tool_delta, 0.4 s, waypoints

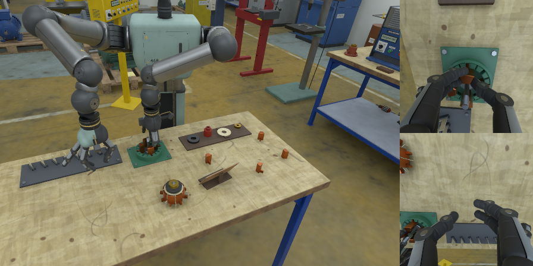R -317 613 683, -1 100 0, -85 -1 -53, 30, tips 0 -24 145, 23 22 146, 0 23 146, -23 102 130. L -171 704 927, -2 100 7, 38 7 -92, 14, tips 0 17 145, 23 -6 146, 0 -15 147, -23 -85 143. Base. Camera 771, 3 57 82, 100 -5 0

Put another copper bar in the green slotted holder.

R500500500500500500499t500500500i500500500m500500500r500500500 L501499486500500500512t500509500i500487500m500493500r500493496 B500500500
